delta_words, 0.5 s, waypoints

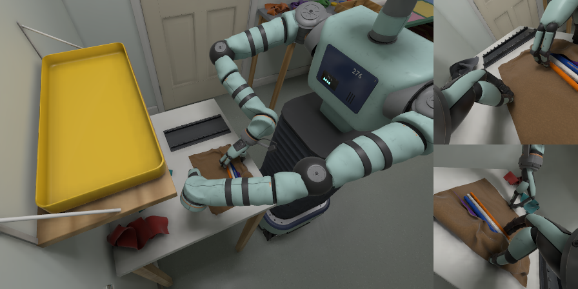R 83 694 427, -2 100 -1, -91 -2 -41, 58, tips 13 4 105, 18 75 105, 4 74 105. L -33 696 346, 22 97 13, 48 0 -87, 0, tips 12 -37 104, 18 -44 105, 3 -39 104. Base. Camera 709, 2 80 59, 100 -3 0

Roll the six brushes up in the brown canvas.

R right 3 away 1 tipaway 0 close 1t500500499i500499500 L right 1 down 2 near 1 tipaway 0t501495498i500504499m500500500 B500500500
